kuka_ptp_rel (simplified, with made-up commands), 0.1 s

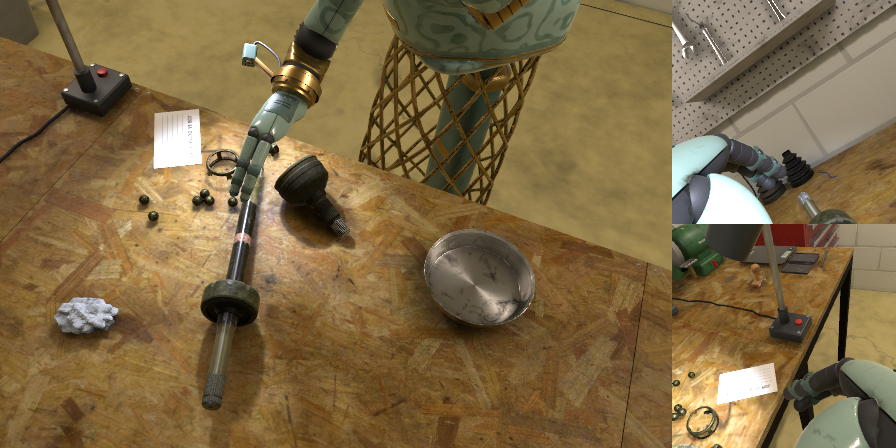R joints 152 22 75 140 91 60 4, 306 18 225, 26 72 -64, 73 -58 -36, 81, tips 13 -10 103, 18 89 104, 3 90 105. L joints 141 11 10 121 55 69 -11, 466 298 149, 50 30 -81, -40 -76 -52, 81, tips 13 8 104, 18 -86 105, 3 -87 105. Torso joints 724. Camera 543 766 712, -23 -53 -82, -93 36 3

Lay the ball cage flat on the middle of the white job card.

R: PTP_REL {A1 0.15, A2 0.77, A3 3.97, A4 -0.73, A5 3.63, A6 2.84, A7 -1.26}
L: PTP_REL {A1 -0.19, A2 -0.79, A3 3.32, A4 0.42, A5 3.10, A6 -0.85, A7 -0.33}
L: GRIP(71.3)
L: SET_thumb({thumb_x 0.1, thumb_y -2.2, thumb_z 0.1})
L: SET_index({index_x 0.0, index_y 1.3, index_z 0.2})
L: SET_middle({middle_x 0.0, middle_y 2.8, middle_z 0.0})
